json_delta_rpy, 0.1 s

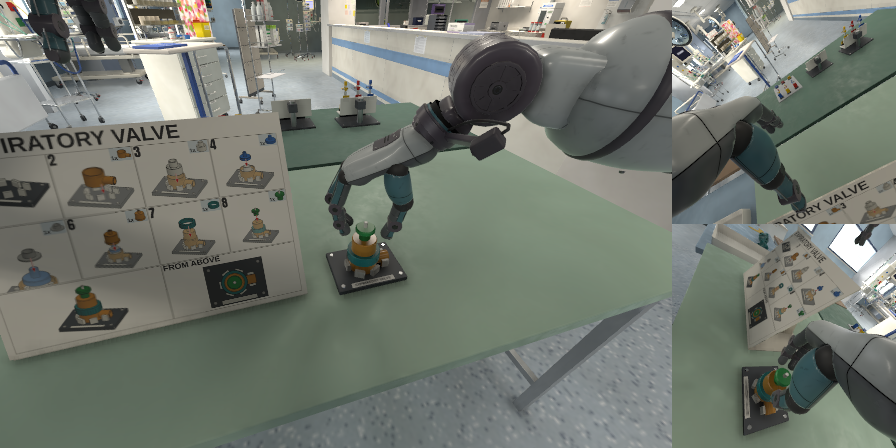R 586 -165 106, 1 1 -100, 53 85 2, 49, tips 21 24 153, 34 92 155, 9 93 154. L 769 190 355, 0 1 -100, -100 0 0, 119, tips 21 14 152, 30 -130 154, 6 -130 154. Base. Camera 264 -23 381, 76 -21 -62, -27 -96 0

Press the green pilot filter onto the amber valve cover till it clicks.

{"right": {"position": {"x": -0.1, "y": 0.0, "z": 4.9}}}
